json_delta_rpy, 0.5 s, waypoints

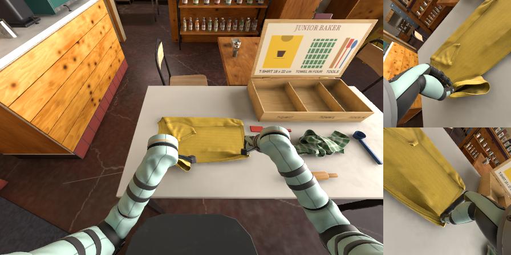R 420 -230 803, -18 0 -98, 98 -2 -18, 0, tips 10 35 105, 15 39 104, 4 42 105. L 378 72 840, -15 1 -99, -98 -12 15, 0, tips 14 -37 102, 18 -47 104, 3 -45 103. Base. Head 0 46. Camera 139 -1 1355, 60 0 -80, 0 -100 0

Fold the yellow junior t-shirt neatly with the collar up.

{"right": {"position": {"x": 5.6, "y": 0.3, "z": 6.7}, "rotation": {"roll": 0.2, "pitch": 3.7, "yaw": 0.0}, "thumb": {"thumb_x": 3.4, "thumb_y": 16.6, "thumb_z": -6.7}, "index": {"index_x": 1.8, "index_y": -8.3, "index_z": -3.7}, "middle": {"middle_x": 0.1, "middle_y": -4.6, "middle_z": -2.1}}, "left": {"position": {"x": 15.4, "y": -1.1, "z": 14.1}, "rotation": {"roll": 0.0, "pitch": 2.3, "yaw": -1.1}, "thumb": {"thumb_x": 0.9, "thumb_y": -6.1, "thumb_z": -2.2}, "index": {"index_x": -0.9, "index_y": 5.0, "index_z": -1.8}, "middle": {"middle_x": 0.1, "middle_y": 1.1, "middle_z": -0.5}}, "base": {"forward": 0.0, "left": 0.5, "turn_left": 0.0}}
